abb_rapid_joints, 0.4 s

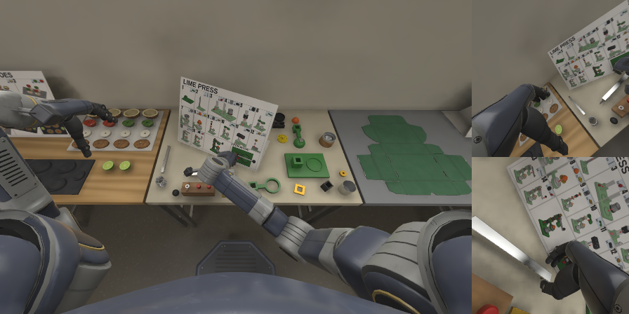R joints -34 22 -19 76 -31 -83 48, 455 34 36, 0 -26 -97, 100 0 0, 36, tips 15 22 124, 24 72 125, 6 73 125, -10 40 66, -22 39 59. L joints 66 51 -28 115 58 -116 -4, 399 365 336, 0 0 -100, -99 17 0, 96, tips 15 12 123, 21 -106 124, 4 -106 125, -13 -107 122, -28 -104 102. Torso joints 674. Base. Head 0 58. Camera 102 2 701, 53 0 -85, 0 -100 0
T_ROB_R: MoveAbsJ [-34.1,21.6,-18.6,75.7,-30.7,-83.0,47.7], vmax, fine, tool0;
T_ROB_R: g_MoveTo 35.5;
T_ROB_R: Set_thumb [14.6,21.8,124.5];
T_ROB_R: Set_index [23.8,72.0,125.2];
T_ROB_R: Set_middle [6.4,72.6,124.9];
T_ROB_R: Set_ring [-9.9,39.8,66.0];
T_ROB_R: Set_little [-21.6,39.4,59.3];
T_ROB_L: MoveAbsJ [66.3,51.2,-28.2,114.9,58.4,-115.8,-3.9], vmax, fine, tool0;
T_ROB_L: g_MoveTo 96.0;
T_ROB_L: Set_thumb [15.0,12.0,123.1];
T_ROB_L: Set_index [21.1,-105.7,124.2];
T_ROB_L: Set_middle [4.0,-106.2,125.3];
T_ROB_L: Set_ring [-12.5,-106.9,121.5];
T_ROB_L: Set_little [-28.2,-104.4,102.2];
Set_torso [674.4];
Set_base [0.0,0.0,0.0];
Set_head [0.0,57.9];

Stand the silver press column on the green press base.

T_ROB_R: MoveAbsJ [-39.9,29.1,-19.6,70.3,-28.7,-87.0,50.2], vmax, fine, tool0;
T_ROB_R: g_MoveTo 36.0;
T_ROB_R: Set_thumb [14.7,21.4,124.5];
T_ROB_R: Set_index [23.8,72.1,125.2];
T_ROB_R: Set_middle [6.3,72.8,124.8];
T_ROB_R: Set_ring [-9.9,39.8,65.4];
T_ROB_R: Set_little [-21.1,39.3,58.7];
T_ROB_L: MoveAbsJ [66.4,51.2,-28.1,114.9,58.4,-115.8,-4.0], vmax, fine, tool0;
